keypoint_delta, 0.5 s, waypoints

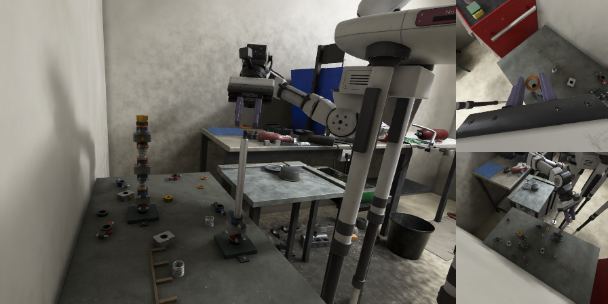R 49 71 579, -10 71 -70, -99 0 14, 30. Base. Camera 1167, 2 25 97, 100 -8 0

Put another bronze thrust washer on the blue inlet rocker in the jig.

R500675503471500505530500497 B500500500
